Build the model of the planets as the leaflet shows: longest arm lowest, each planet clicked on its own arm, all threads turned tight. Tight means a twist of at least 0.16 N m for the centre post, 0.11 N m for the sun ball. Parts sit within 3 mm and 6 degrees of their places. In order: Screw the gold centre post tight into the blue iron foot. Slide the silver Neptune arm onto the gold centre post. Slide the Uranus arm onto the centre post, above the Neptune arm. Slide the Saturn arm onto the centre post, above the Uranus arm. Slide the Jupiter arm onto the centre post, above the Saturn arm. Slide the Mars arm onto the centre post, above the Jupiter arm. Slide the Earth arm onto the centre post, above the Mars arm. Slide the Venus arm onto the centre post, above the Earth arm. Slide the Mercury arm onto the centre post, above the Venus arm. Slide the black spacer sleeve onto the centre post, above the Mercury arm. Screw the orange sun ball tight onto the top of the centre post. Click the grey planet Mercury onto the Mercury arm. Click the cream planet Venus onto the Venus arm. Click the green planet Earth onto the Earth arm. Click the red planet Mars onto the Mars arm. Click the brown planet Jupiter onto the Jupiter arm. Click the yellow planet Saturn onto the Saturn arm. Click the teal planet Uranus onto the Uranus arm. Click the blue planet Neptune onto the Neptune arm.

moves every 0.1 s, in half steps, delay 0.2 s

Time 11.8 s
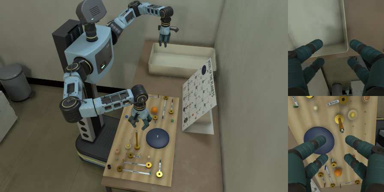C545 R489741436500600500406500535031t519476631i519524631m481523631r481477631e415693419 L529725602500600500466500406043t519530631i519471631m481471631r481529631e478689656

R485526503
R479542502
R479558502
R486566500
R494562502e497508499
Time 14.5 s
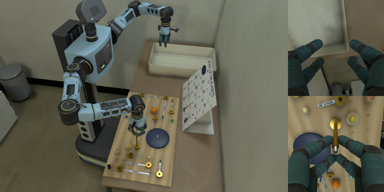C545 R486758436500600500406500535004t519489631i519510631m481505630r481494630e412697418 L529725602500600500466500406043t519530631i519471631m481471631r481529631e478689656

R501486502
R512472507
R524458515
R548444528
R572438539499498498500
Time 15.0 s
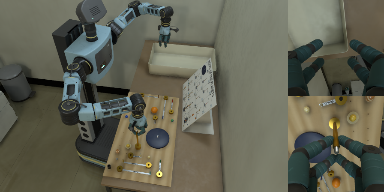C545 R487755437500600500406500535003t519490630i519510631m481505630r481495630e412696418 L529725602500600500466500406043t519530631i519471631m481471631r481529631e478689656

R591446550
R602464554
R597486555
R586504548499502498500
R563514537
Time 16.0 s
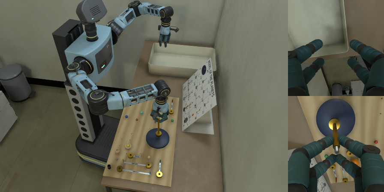C545 R516748452500600500406500535003t519490630i519510631m481505630r481495630e442693430 L529725602500600500466500406043t519530631i519471631m481471631r481529631e478689656

hold
hold
R496498501
R494500502
R492502503
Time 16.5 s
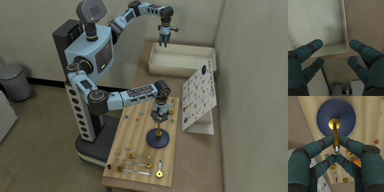C545 R516749452500600500406500535003t519490630i519510631m481505630r481495630e442693430 L529725602500600500466500406043t519530631i519471631m481471631r481529631e478689656

R491504504
R492506503
R494508502
R498510501
R500510500t500521489i500466477
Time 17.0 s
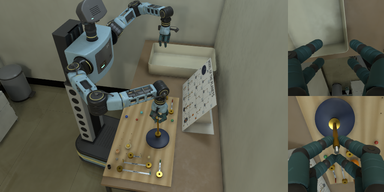C545 R515750453500600500406501535003t519490630i519510631m481505630r481495630e441693429 L529725602500600500466500406043t519530631i519471631m481471631r481529631e478689656

R502510499
R503506498
R503506498
R503506498
R500506500
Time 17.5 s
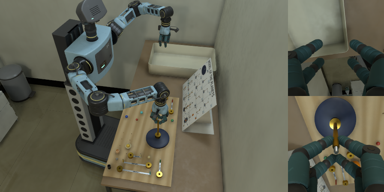C545 R515752452500600500406500535003t519490630i519509631m481505630r481495630e442694429 L529725602500600500466500406043t519530631i519471631m481471631r481529631e478689656

R497496499
R498496501
hold
hold
hold
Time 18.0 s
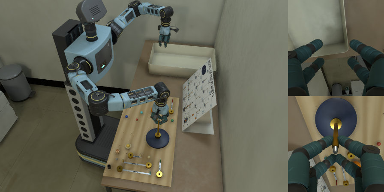C545 R516753452500600500406500535003t519490630i519509631m481505630r481495630e442695430 L529725602500600500466500406043t519530631i519471631m481471631r481529631e478688656

hold
R503498498500534500500t500522488i500466476m500470478r500530478
R508498494500570500500t500523487i500465475m500469477r500531477
R513498491500606500500
R513498487500624500500e507498507
R509498482501634497500e505494504
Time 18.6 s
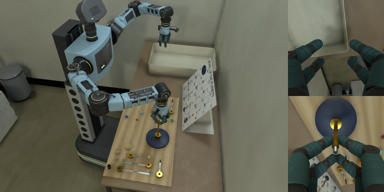C545 R517753452500600500418500557003t519490630i519509631m481505630r481495630e443695430 L529725602500600500466500406043t519530631i519471631m481471631r481529631e478688656

R505498479501636497500e504494502
R502498477499638498500e500500500
R499498477500638500500
R494498477500638500500e496498498
R488498479502638499500e491494494
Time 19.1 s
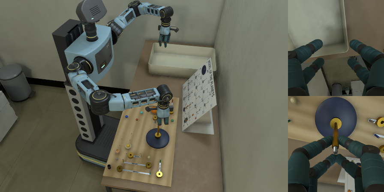C545 R519753448500600500503500600003t519490630i519509631m481505630r481495630e444694431 L529725602500600500466500406043t519530631i519471631m481471631r481529631e478689656

R485498481500638500500e488492493
R480498485500638500500
R478498488500638500500
R476498492502638499500
R476498497502638499500e481496489
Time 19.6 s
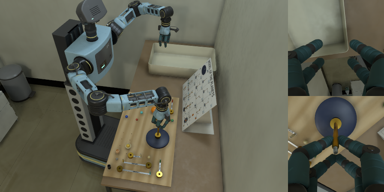C545 R517753444500600499587500549003t519490630i519509631m481505630r481495630e441694429 L529725602500600500466500406043t519530631i519471631m481471631r481529631e478689656

R475498502502638499500e487494492
R476498507500638500500e488494493
R478498510501638502500e489494495
R478498515503638501500
R483498518502638499500
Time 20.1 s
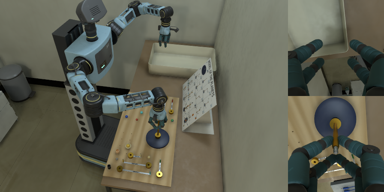C545 R512753444501600499587499450003t518490630i519509631m481505630r481495630e437693427 L529725602500600500466500406043t519530631i519471631m481471631r481529631e478689656

R487498521502638499500
R491498523502638499500e504496502
R496498522502638499500e508496504
R501498523500638500500e513492508
R506498523502638499500e519494511
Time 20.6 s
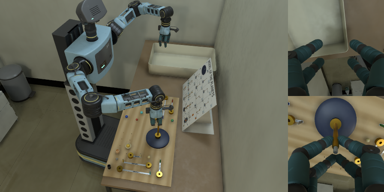C545 R510753448501600500502500400003t518490630i519509631m481505630r481495630e436693426 L529725602500600500466500406043t519530631i519471631m481471631r481529631e478689656

R508498519502632499500e517492510
R506498513502592499500e512500507
R503498508500548500500e512500507
R499498503
hold
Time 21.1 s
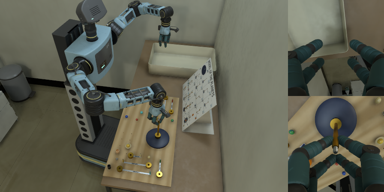C545 R511753451500600500423500436003t518490630i519509631m481505630r481495630e438691427 L529725602500600500466500406043t519530631i519471631m481471631r481529631e478689656

hold
R493498497502462499500t500518491i500471482m500475484r500525484
R490498492500422500500t500506498i500489496m500491496r500509496
R486498486500384500500t500499500i500501500m500501500r500499500
R488500482500368500500t500497500i500503500m500503500r500497500e488502493
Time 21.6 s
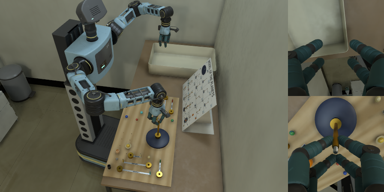C545 R511753451500600500428500431003t519490630i519509631m481505630r481495630e438691428 L529725602500600500466500406043t519530631i519471631m481471631r481529631e478689656

R493500478500362500500t500495500i500504500m500504500r500496500e492500496
R497500478500362500500i500503499e496500498
R502500477500362500500t500499500e503504501
R504500478500360500500i500502499m500505500r500496500e503506501
R510498479500360500500i500501500m500505500r500495500e507508503
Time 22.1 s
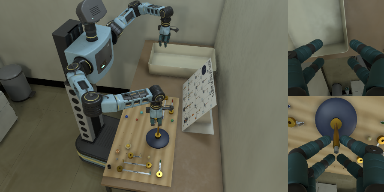C545 R510753447500600500517500401013t519485631i519514631m481509631r481490630e436692426 L529725602500600500466500406043t519530631i519471631m481471631r481529631e478689656

R513498484499360498500t500499500m500505500e511506505
R517498489499360498500t500499500e518504509
R519500492499360498500e519502511
R521498495498360501500e524502515
R520498501498360501500r500499501e524502515
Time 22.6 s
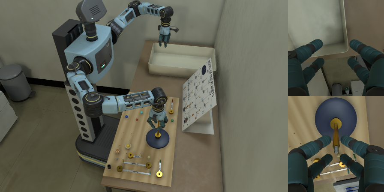C545 R513753443501600500594500465015t519485631i519515631m481515631r481486630e437693426 L529725602500600500466500406043t519530631i519471631m481471631r481529631e478688656

R519500507498360501500e522506514
R518500512499360498500e521506513
R516498516499360498500e518502512
R512500518500360500500
R508500519500360500500
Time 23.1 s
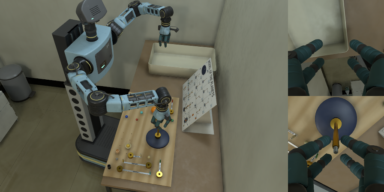C545 R517753444500600500577500564015t519484631i519515631m481515631r481484631e441694429 L529725602500600500466500406043t519530631i519471631m481471631r481529631e478689656

R503500522500360500500
R497498521499362498500e508500504
R493498522499362498500e504498502
R489498519500362500500e500500500
R486498519500360500500e499504498
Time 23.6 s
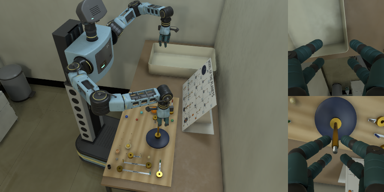C545 R519753449500600500483500599015t519484631i519515631m481515631r481484631e444695431 L529725602500600500466500406043t519530631i519471631m481471631r481529631e478689656

R481498515500360500500e491502494
R479500512500360500500e491498494
R476500507500360500500
R476500504500368500500
R481498501500406500500
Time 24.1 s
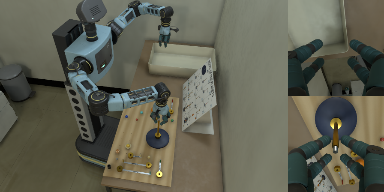C545 R516753452500600500406500535015t519484631i519515631m481515631r481484631e442695430 L529725602500600500466500406043t519530631i519471631m481471631r481529631e478689656

R490498499
hold
hold
hold
Rt500504501i500495500m500496501r500506500
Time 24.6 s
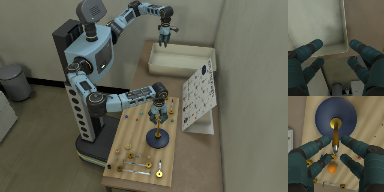C545 R513753453500600500401500484015t519484631i519515631m481515631r481484631e440695428 L529725602500600500466500406043t519530631i519471631m481471631r481529631e478689656

hold
Rt500505500i500495500m500496500r500506500
Rt500506500i500495500m500494500r500506500
Rt500501500i500499500m500494500r500506500
hold
Rt500507497i500492497m500494497r500506497
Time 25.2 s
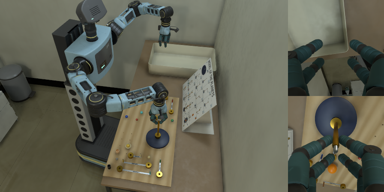C545 R513753453500600500401500484007t519489632i519512632m481511631r481491632e440695428 L529725602500600500466500406043t519530631i519471631m481471631r481529631e478689656

Rt500517492i500477489m500481489r500519488
Rt500524487i500466479m500470479r500530478
Rt500526485i500463475m500468476r500533475
R497500499499506498500
R504500499499538498500
R509500499500576500500
R517500496500612500500e518498512
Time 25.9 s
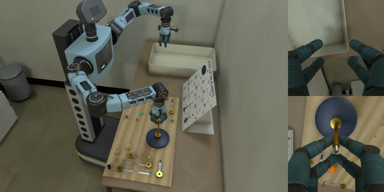C545 R514753453500600500401500485003t519491631i519510631m481505630r481496630e440695428 L529725602500600500466500406043t519530631i519471631m481471631r481529631e478689656

R517500493500630500500e515494512
R515498487500638500500e518494512
R513498484502638499500e510496508
R511498481502638499500e506498506
R505498479499638498500e505496504
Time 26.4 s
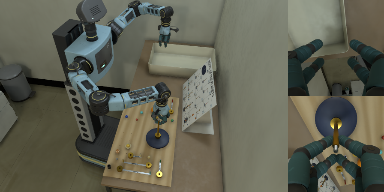C545 R517753452500600500418500557003t518491631i519510631m481505630r481496630e443695430 L529725603500600500466500406043t519530631i519471631m481471631r481529631e478689656

R502500477500640500500
R497500478500640500500
R492500477500640500500
R487498480500640500500e491498494
R483498482500640500500e484494491
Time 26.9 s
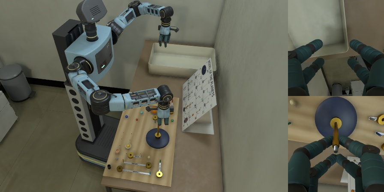C545 R519753447500600500508500600003t518491631i519510631m481505630r481496630e444694431 L529725602500600500466500406043t519530631i519471631m481471631r481529631e478689656

R480498485500640500500e481494489
R476500490500638500500e483496490
R475500495500638500500e481496489
R474498498500638500500
R475498502502640499500
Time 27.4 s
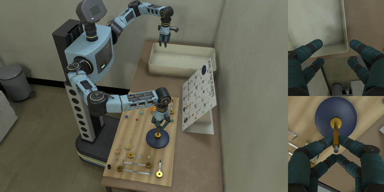C545 R516753443500600500590500543003t518491631i519510631m481505630r481496630e441694429 L529725602500600500466500406043t519530631i519471631m481471631r481529631e477688656

R477500508502640499500i499464474
R477500513502640499500e488494493
R481498515500638500500
R485498520500638500500
R488498522501640502500
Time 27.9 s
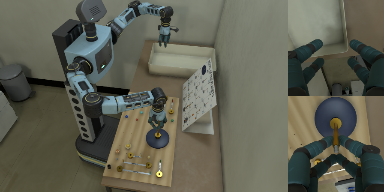C545 R511753444501600500583499444003t518491631i519510631m481505630r481496630e436694426 L529725602500600500466500406043t519530631i519471631m481471631r481529631e478688656

R494500523502640499500
R498500523502640499500e508496504
R503500522502640499500e512494507
R507498522502640499500e513490508
R510498518502632499500e519494511
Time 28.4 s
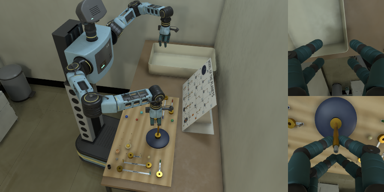C545 R509753448501600500494500400003t518491631i519510631m481505630r481496630e436693426 L529725602500600500466500406043t519530631i519471631m481471631r481529631e478688656

R508498512500592500500
R503498505500548500500t501524486i499464474
Ri499464474
Rt501519490i498470481m500475484r500525483
Rt501514494i498478488m500483491r500517490
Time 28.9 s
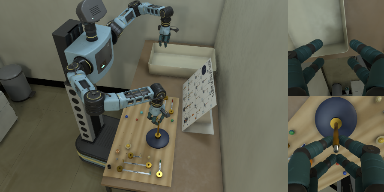C545 R511753452500600500423500436003t518491631i519510631m481505630r481496630e438692427 L529725602500600500466500406043t519530631i519471631m481471631r481529631e478688656

R499498498500494500500t500509496i499485493m500489494r500511494
R494500494500462500500t500503499i499495498m500496498r500504498
R491500490500424500500t500499500i500501500m500501500r500499500
R489500483500388500500t500497500i500502500m500503500r500497500
R488500479500370500500t500495500i500504500m500504500r500496500e488502493
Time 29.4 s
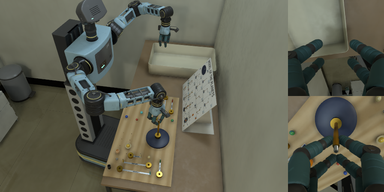C545 R511753452500600500426500433005t518490631i519511632m481506630r481495630e438692427 L529725602500600500466500406043t519530631i519471631m481471631r481529631e478688656

R493500478500364500500t500494499i500505499m500506500r500492500e492500496
R497498478500362500500t500497499i500503499m500506500e496500498
R502498477500362500500t500499500e500502500
R505498479500360500500t500501500r500497500
R509500482500360500500
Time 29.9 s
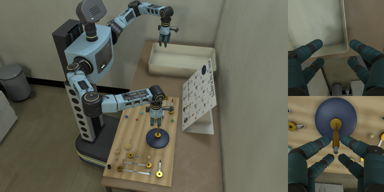C545 R510753447500600500508500400016t518484631i519516631m481513631r481488631e436692426 L529725602500600500466500406043t519530631i519471631m481471631r481529631e478688656

R514500486499360498500i500499500
R515500487499360498500e514506507
R519498492499360498500e519498511
R519498497498360501500
R520498501498362501500
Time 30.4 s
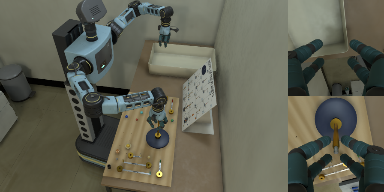C545 R512753444500600500590500457015t518484631i519516631m481515631r481485631e437694426 L529725602500600500466500406043t519530631i519471631m481471631r481529631e478688656

R519498507498362501500
R517500510499362498500e521502513
R514500514499360498500e518500512
R512498518499360498500e518498512
R509498520500360500500
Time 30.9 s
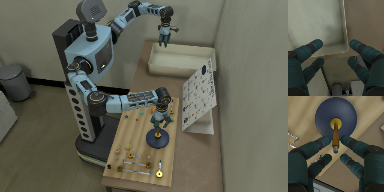C545 R517753444500600500583500556015t518484631i519515631m481515631r481485631e442694429 L529725602500600500466500406043t519530631i519471631m481471631r481529631e478688656

R505500521500362500500
R497500521500362500500
R493500522500362500500e501500502
R487498521500360500500e500498500
R486498519500360500500e496500498
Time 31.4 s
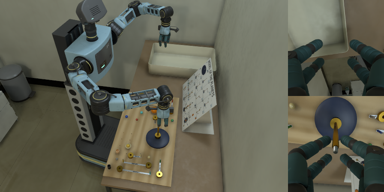C545 R519753448500600500493500600015t518484631i519515631m481515631r481485631e444695431 L529725602500600500466500406043t519530631i519471631m481471631r481529631e478689656

R482498517499360498500e491502494
R479498512499362498500e490502492
R476500507500362500500e490502492
R478500503498368501500e487502492
R483500500500406500500
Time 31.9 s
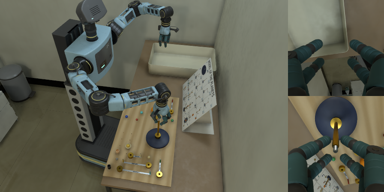C545 R516753452501600500410501544015t518484631i519515631m481515631r481485631e442695430 L529725602500600500466500406043t519530631i519471631m481471631r481529631e478689656

hold
R494500499500486500500
hold
hold
Rt500504500i500495500m500496500r500504500
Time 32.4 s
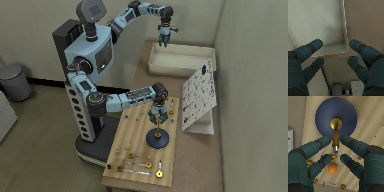C545 R513753453501600500401501484015t518484631i519515631m481515631r481485631e440695428 L529725602500600500466500406043t519530631i519471631m481471631r481529631e478688656

hold
Rt500504500i500495500r500504500
Rt500504500i500495500m500496500r500504500
Rt500499500i500501500r500504500
Ri500501500m500496501r500504501
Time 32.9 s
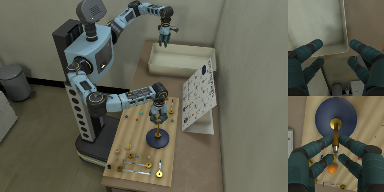C545 R513753453500600500401500484008t518488631i519512631m481511631r481488631e440695428 L529725602500600500466500406043t519530631i519471631m481471631r481529631e478688656

Rm500496500r500504500
Rm500496500r500505500
Rt500505498i500491497m500494497r500507497
Rt500515494i500477489m500481489r500520489
Rt500522488i500466478m500469478r500530478
Rt500523487i500465476m500468476r500532475
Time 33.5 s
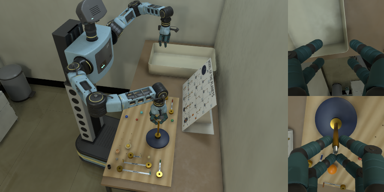C545 R513753453500600500401500484008t518487631i519512631m481507631r481494631e440695428 L529725602500600500466500406043t519530631i519471631m481471631r481529631e478688656

R503498501500520500500r500532476
R507498500500558500500
R513498498500596500500
R517498496502622499500e514496510
R519498492502634499500e518494512
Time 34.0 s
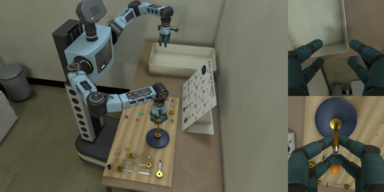C545 R514753453500600500400500496003t518490630i519509631m481505630r481496630e441695429 L529725602500600500466500406043t519530631i519471631m481471631r481529631e478688656

R515498487499638498500e514496510
R513498484500638500500e514498510
R509498482499638498500e509496506
R505498479500640500500
R502498477499640498500
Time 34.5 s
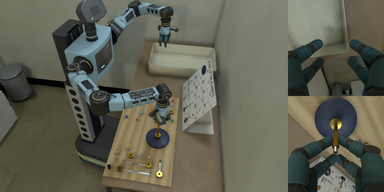C545 R518753451500600500440500580003t518490630i519509631m481505630r481496630e444695431 L529725602500600500466500406043t519530631i519471631m481471631r481529631e478689656

R496498476500640500500
R492498477500638500500e495498496
R487498480500638500500e491494494
R483498482500640500500e484492491
R478498486499640498500
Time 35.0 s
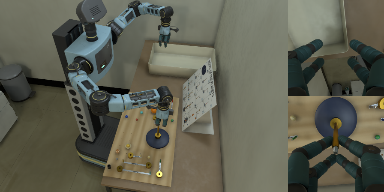C545 R519754446500600500538500592003t518490630i519509631m481505630r481496630e443695430 L529725602500600500466500406043t519530631i519471631m481471631r481529631e478689656

R476498490502640499500
R475498495502638499500
R476498500502638499500e483498490
R475498505500640500500e484496491
R477498508501640502500e489490495
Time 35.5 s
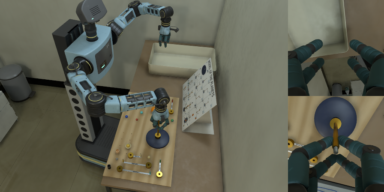C545 R515754443501600500599499514003t518490630i519509631m481505630r481496630e439694428 L529725602500600500466500406043t519530631i519471631m481471631r481529631e478689656

R477498513503640501500
R481498515503638501500
R485498520502638499500
R488498522500640500500e504496502
R494498523500640500500t501521488i499465475e505492504
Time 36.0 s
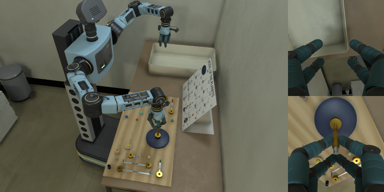C545 R511754445501600500562499421003t518490630i519509631m481505630r481496630e436693426 L529725602500600500466500406043t519530631i519471631m481471631r481529631e478689656

R498498523502640499500e512492507
R503498522502640499500e512498507
R509498520502640499500e519496511
R508498516502614499500
R506496508502570499500
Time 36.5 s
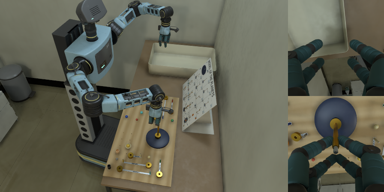C545 R510754450501600499463500407003t518490630i519509631m481505630r481496630e436692426 L529725602500600500466500406043t519530631i519471631m481471631r481529631e478689656

hold
R498498501
hold
hold
R492498496500460500500t500511495i499481490m500483490r500517490
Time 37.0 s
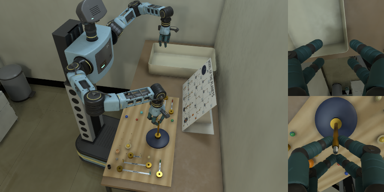C545 R511754452500600500422500437003t518490630i519509631m481505630r481496630e438692427 L529725602500600500466500406043t519530631i519471631m481471631r481529631e478688656

R489498491500420500500t499500500i500501500m500499500r500499500
R487498485500384500500t500498500i500502500m500502500r500498500
R489498481500370500500t500496500i500504500m500504500r500496500e492500496
R493498478500364500500
R499498477499362498500
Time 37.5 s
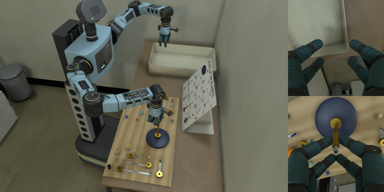C545 R510753450500600500459500409008t518488630i519512631m481507630r481493631e437693427 L529725602500600500466500406043t519530631i519471631m481471631r481529631e478688656

R502498477499362498500t500501500i500502500m500505500r500495500
R505500479499362498500t500500501m500505501r500495501e507502503
R509500482498362501500m500505501r500495501
R513500484498360501500t500499501
R518498488498360501500r500498500
